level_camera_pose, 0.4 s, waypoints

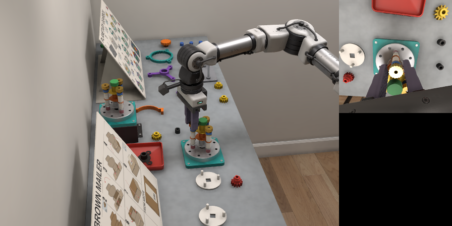R 47 813 1173, 0 100 0, -40 0 92, 29. Base. Camera 1740, -1 55 83, 100 3 0
R512703543500600500460500592029 B500500500

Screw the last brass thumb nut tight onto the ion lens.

R512703543500600500421500562015
